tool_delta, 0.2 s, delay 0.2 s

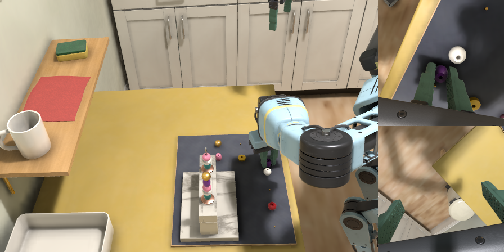R 235 677 1184, 0 100 0, -50 0 -87, 110. L 166 948 832, 0 100 0, -97 0 -26, 17. Camera 974, -5 69 73, 100 7 0

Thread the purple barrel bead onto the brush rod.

R500500500 L504517446500500500483
